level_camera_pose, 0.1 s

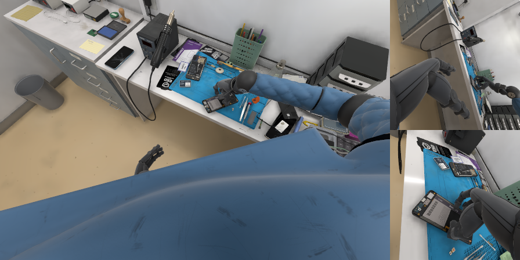R 126 608 426, 3 99 -10, -35 11 93, 16, tips 17 23 108, 26 69 109, 6 43 75, -13 40 66. L -124 582 135, 87 -8 48, 42 -37 -83, 96, tips 17 13 122, 29 -106 123, 6 -107 125, -18 -107 121. Head -15 66. Camera 1370, 0 91 40, 100 0 0
R532652356503599490465511593016t500500500i500500500m500500500r500500500 L469646284587492548542463417096t500500500i500500500m500500500r500500500 E500500

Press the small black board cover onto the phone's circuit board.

R532650357504599490465511593017i500501501
